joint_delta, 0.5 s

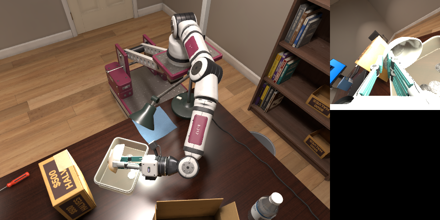R joints 20 81 -38 47 -45 77 -20, 751 -573 893, -63 -77 -13, -49 53 -69, 9. Torso joints 328. Camera 1156 -636 1640, -54 34 -77, 53 85 0

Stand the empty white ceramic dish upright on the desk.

R571390572543564417408491
